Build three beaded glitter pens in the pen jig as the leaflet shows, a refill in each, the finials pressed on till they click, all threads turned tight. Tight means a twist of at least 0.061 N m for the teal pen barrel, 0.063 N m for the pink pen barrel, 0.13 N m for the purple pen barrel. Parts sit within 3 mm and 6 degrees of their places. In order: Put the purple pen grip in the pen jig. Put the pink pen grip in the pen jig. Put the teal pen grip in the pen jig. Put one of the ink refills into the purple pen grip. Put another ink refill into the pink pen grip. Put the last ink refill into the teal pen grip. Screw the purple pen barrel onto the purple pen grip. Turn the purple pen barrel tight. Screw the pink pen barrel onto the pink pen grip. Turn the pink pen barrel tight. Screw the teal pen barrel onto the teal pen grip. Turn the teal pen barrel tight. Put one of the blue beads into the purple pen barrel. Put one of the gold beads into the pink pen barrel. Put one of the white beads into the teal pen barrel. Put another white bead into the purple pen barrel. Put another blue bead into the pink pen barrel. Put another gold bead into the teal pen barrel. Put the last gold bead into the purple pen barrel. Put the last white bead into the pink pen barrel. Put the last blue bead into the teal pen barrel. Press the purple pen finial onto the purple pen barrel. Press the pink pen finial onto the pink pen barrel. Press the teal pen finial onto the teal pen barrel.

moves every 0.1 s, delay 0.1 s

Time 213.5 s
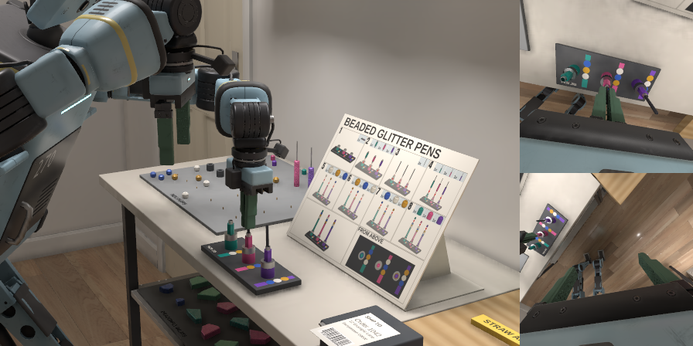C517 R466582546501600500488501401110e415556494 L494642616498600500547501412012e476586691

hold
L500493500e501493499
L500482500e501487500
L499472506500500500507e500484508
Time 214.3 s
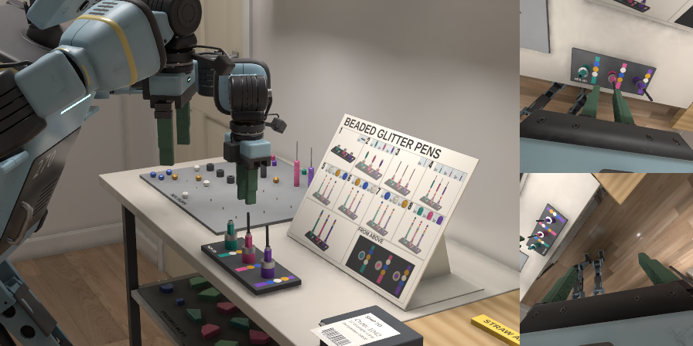C517 R466582546501600501488501401110e415556494 L492628626498600500547501412024e475578704

L491501555
L492500555
L493501554500500500500
L494501554
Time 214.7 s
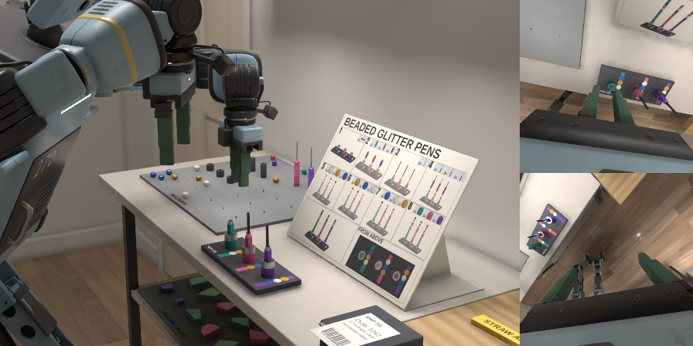C517 R466582546501600501488501401110e415556494 L488628649498600499547500412024e468579727

L496501555501500500500e474499545
L497501555e470497545
L498501555
L499501555
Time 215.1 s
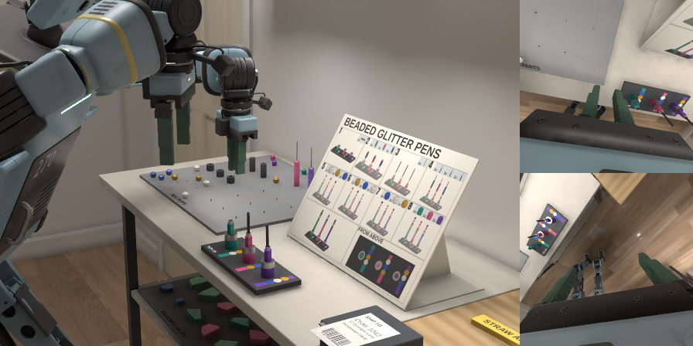C517 R466582546501600501488501401110e415556494 L486628673499600499547500412024e455579746

L501501555
L502500555
L501500555
L500501555501500499500
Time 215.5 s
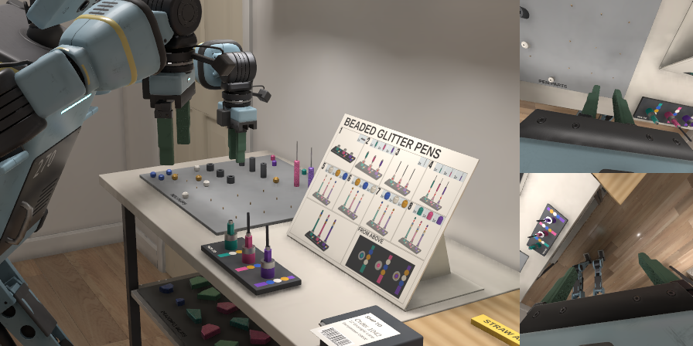C517 R466582546501600501488501401110e415556494 L486629696498600499547500412024e440580760

L501501555
L501500555
L501500555
L501501555
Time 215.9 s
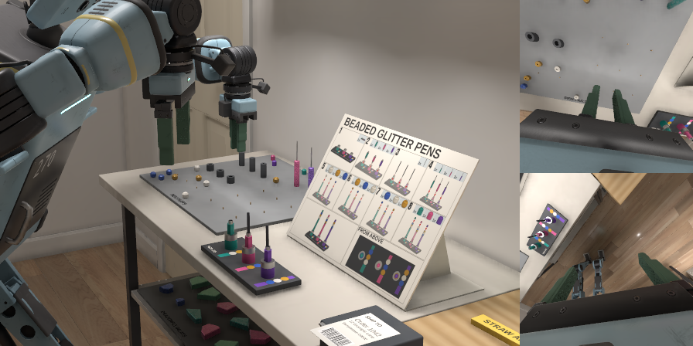C517 R466582546501600501488501401110e415556494 L486629720499600500547500412024e425579768

L501501555
L501500555
L501500555
L501500554
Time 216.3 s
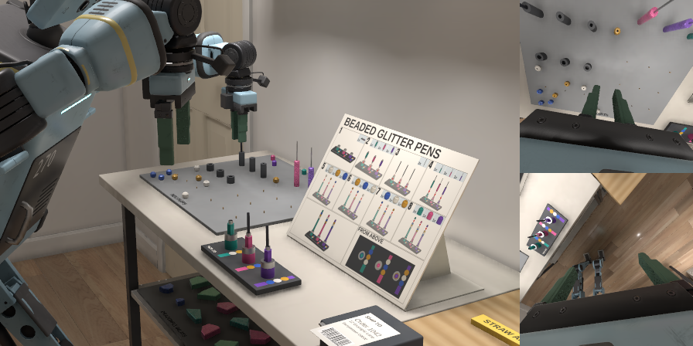C517 R466582546501600501488501401110e415556494 L487629744499600500547500412024e415579771

L501501554
L501501555
L501501555500499499500
L501500555
